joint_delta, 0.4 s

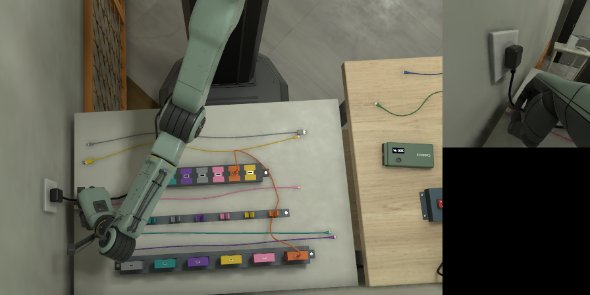R joints 30 34 58 -43 -106 144, 500 -435 883, 7 -45 -89, -99 -14 0, 0, tips 22 43 128, 24 69 131, 8 52 89, -13 48 80. Torso joints 703. Base. Camera 617 -52 2269, -20 1 -98, 5 100 0

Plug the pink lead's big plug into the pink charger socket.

R501504485504505509500t500500500i500500500m500500500r500500500 B500500500
